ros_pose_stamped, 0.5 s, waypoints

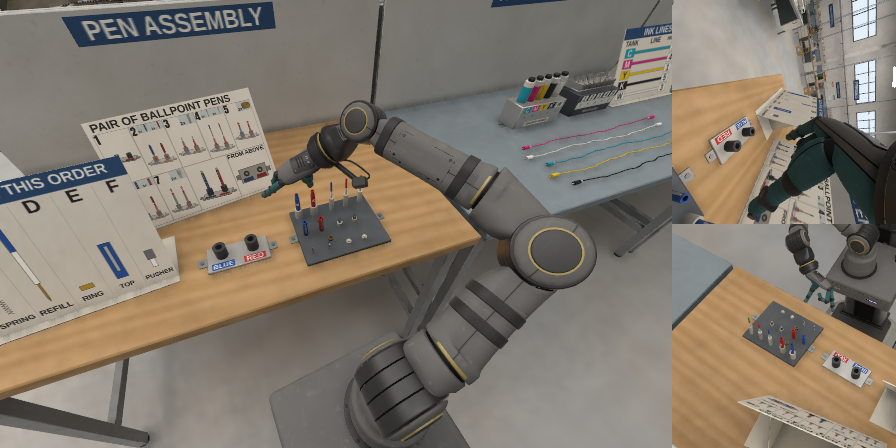R 461 16 223, 50 9 -86, 0 99 10, 61, tips 13 -11 103, 13 89 104, 5 37 63. Base. Camera 11 124 614, 60 -29 -74, -44 -90 0
pose: {position: {x: 0.4610, y: 0.0163, z: 0.2229}, orientation: {x: 0.014, y: 0.965, z: 0.048, w: 0.256}}
gripper: {position: 0.0609}
thumb: {thumb_x: 0.0127, thumb_y: -0.0106, thumb_z: 0.1032}
index: {index_x: 0.0132, index_y: 0.0888, index_z: 0.1039}
middle: {middle_x: 0.0053, middle_y: 0.0369, middle_z: 0.0628}
base: {forward: 0.0000, left: 0.0000, turn_left: 0.000}

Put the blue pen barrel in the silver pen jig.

pose: {position: {x: 0.4606, y: 0.0159, z: 0.2230}, orientation: {x: 0.014, y: 0.965, z: 0.048, w: 0.256}}
thumb: {thumb_x: 0.0126, thumb_y: -0.0103, thumb_z: 0.1033}
index: {index_x: 0.0138, index_y: 0.0890, index_z: 0.1043}
middle: {middle_x: 0.0053, middle_y: 0.0369, middle_z: 0.0627}
base: {forward: 0.0159, left: 0.0100, turn_left: -0.101}
